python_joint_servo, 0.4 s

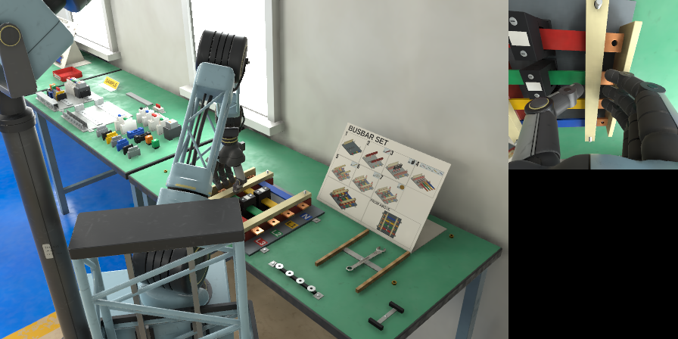R joints 29 41 18 99 -15 39 -37, 742 -177 88, 7 2 -100, 83 55 7, 34, tips 0 -30 176, 30 28 178, 0 27 178, -30 28 178. Torso joints 480. Base. Camera -882 -93 1066, 86 -9 -49, -13 -99 -4
arm.servo_j([0.499, 0.709, 0.315, 1.729, -0.258, 0.686, -0.650])
arm.gripper.move(0.034)
arm.move_thumb(0.000, -0.030, 0.176)
arm.move_index(0.030, 0.028, 0.178)
arm.move_middle(0.000, 0.027, 0.178)
arm.move_ring(-0.030, 0.028, 0.178)
torso.move(0.480)
base.move(0.000, 0.000, 0.000)

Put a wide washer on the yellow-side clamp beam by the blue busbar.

arm.servo_j([0.512, 0.655, 0.333, 1.716, -0.235, 0.754, -0.665])
arm.gripper.move(0.035)
arm.move_middle(0.000, 0.028, 0.179)
arm.move_ring(-0.030, 0.027, 0.178)
base.move(0.000, 0.000, -0.001)
